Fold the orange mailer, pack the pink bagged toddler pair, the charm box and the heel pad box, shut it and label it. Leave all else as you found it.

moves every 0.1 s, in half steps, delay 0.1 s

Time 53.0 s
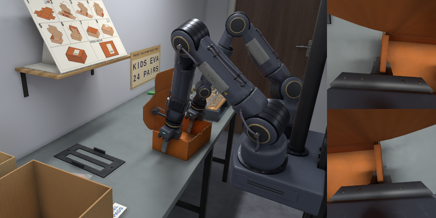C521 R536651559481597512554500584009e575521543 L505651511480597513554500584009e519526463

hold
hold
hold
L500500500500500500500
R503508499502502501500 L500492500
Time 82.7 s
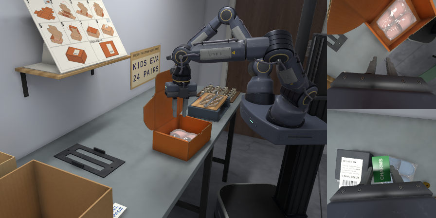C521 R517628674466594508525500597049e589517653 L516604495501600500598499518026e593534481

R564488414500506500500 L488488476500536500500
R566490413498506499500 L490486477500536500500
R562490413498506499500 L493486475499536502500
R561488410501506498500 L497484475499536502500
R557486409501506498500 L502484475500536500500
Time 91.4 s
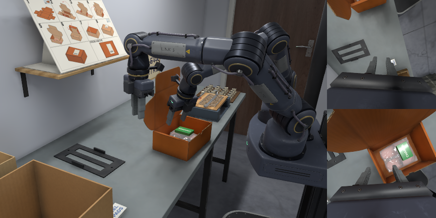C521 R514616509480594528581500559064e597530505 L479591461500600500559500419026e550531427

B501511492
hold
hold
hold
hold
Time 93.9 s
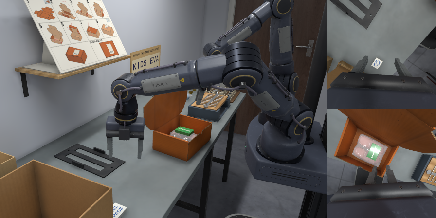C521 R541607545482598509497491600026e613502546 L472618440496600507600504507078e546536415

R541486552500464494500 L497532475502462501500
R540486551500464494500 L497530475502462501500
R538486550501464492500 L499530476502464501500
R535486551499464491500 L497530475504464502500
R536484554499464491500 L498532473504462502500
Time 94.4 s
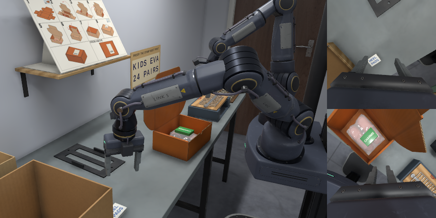C521 R553603560488599503459492591026e625500565 L470628432492599508589503545078e545538413

R535484556501464492500 L497532475502462501500
R533484557501464492500 L497532475502462501500
R529484555501464492500 L497530475504462502500
R528482557501464492500 L498532473504462502500
R527480556500464494500 L498532473503464499500
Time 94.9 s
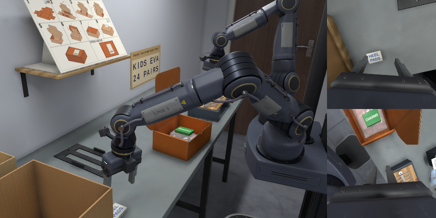C521 R560599574494600500433496574026e631501572 L469636426489599507569502572078e544541412

R525482556500464494500 L497530475503464499500
R521484550500470494500 L497526477502466501500
R517488537500478494500 L499522482502472501500
R511494520502488496500 L500512489502486501500
hold
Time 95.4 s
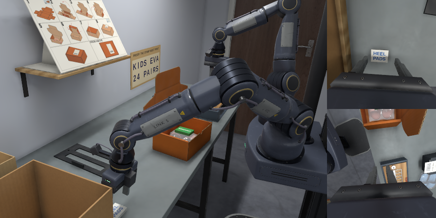C521 R565595586500600500415500553026e636502576 L468644419488599506545500589078e542545411

L502496501499500502500
hold
L502498501
hold
hold
L498508499
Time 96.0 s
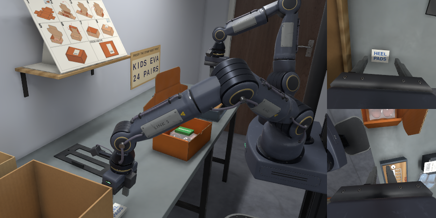C521 R566595586500600500415500553026e636502576 L468644419487599506545500589078e542545411

L494520500
L494528500
L498528499
L502524501e493520495
L502518501e496516494
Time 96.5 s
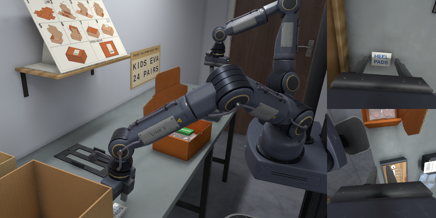C521 R565595586500600500415500553026e635502576 L467650419487599506545500589078e540549411

L500508500
hold
hold
L504498502500500500478
hold
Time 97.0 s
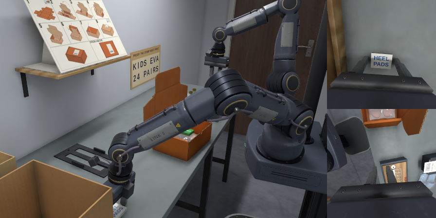C521 R566595586500600500415500553026e635502576 L466653419487599506545500589078e539551410

hold
hold
hold
hold
L503494499
L506482496500500500497
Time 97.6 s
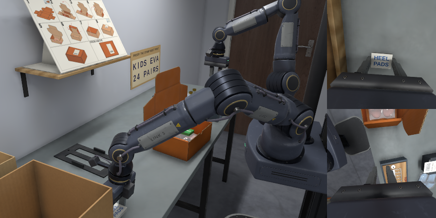C521 R566595586500600500415500553026e635502576 L467653419487599506545500589059e539551410

L512466496
L519446495
L525432497500502500500
L530430517500510500500
L534436542500518500500
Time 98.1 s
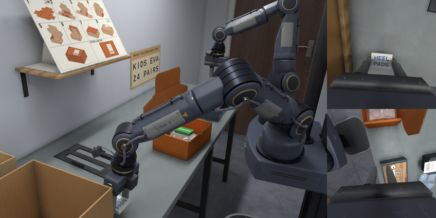C521 R566595586500600500415500553026e636502576 L470642418487599506545500589059e544543410

L536452569500526500500
L535464588500534500500
L536470597500538500500
L534472596500536500500e507480516
L535472599501536498500
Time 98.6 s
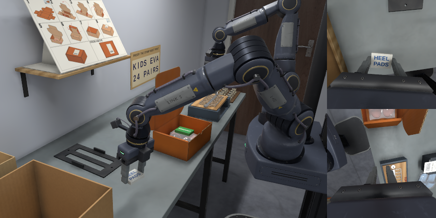C521 R566595586500600500415500553026e635502576 L479630437489599509567501574059e551531414

L537472595501536498500
L536472597500538500500
L534472596500538500500
L536472597500536500500
L538474596500536500500
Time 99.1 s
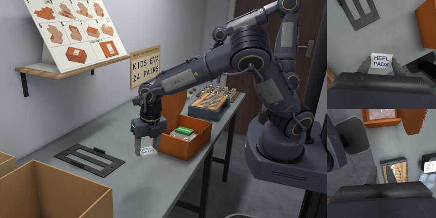C521 R566595586500600500415500553026e635502576 L489623463493599512588500547059e551526420

L538478596500538500500
L541484595501538498500e479506524
L545490594503536499500
L545496590502536501500
L549502591500538500500
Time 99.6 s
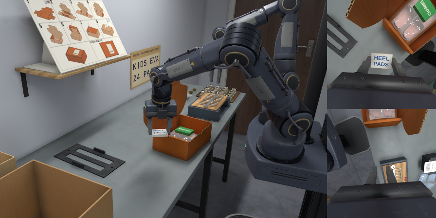C521 R566595586500600500415500553026e635502576 L499618489498599514599500514059e547526428

L551508590500536500500
L553510591500536500500
L552510589500536500500e467522549
L553510591502538501500e465526555
L554510589502536501500
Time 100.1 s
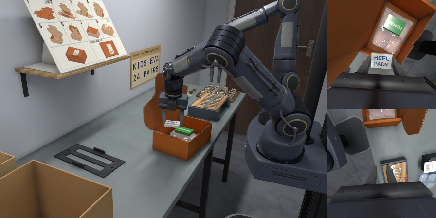C521 R566595587500600500415500553026e636502576 L513620514503599513598500478059e539529441

L553510587500534500500
L547512580500532500500
L538508561501526498500
L525504539502516501500
L512500518502508501500
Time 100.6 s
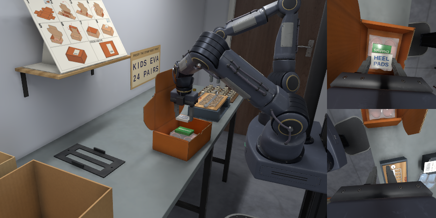C521 R566595587500600500415500553026e636502576 L526623536507599512586500450059e533535458

hold
L501498498
hold
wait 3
L502500496
hold
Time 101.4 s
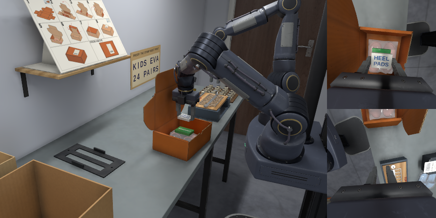C521 R566595587500600500415500553026e636502576 L527624538507599512585500447059e533536459

L501498498
hold
hold
L501514498
L501530498
L503542499
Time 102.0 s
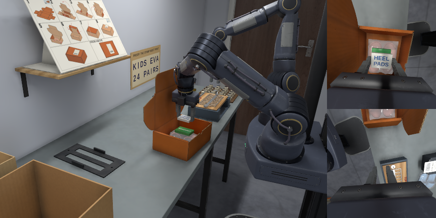C521 R566595587500600500415500553026e636502576 L527626538507599512585500447059e532536459

L503546499
L503536499e486524507
L503524499
L501516498
L501516498500500500515
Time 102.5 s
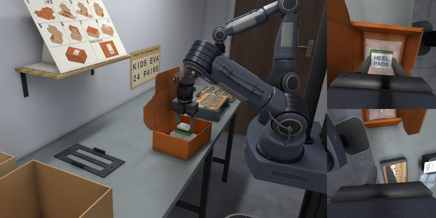C521 R566595587500600500415500553026e636502576 L527636538507599512585500447059e529541462

hold
hold
hold
hold
hold
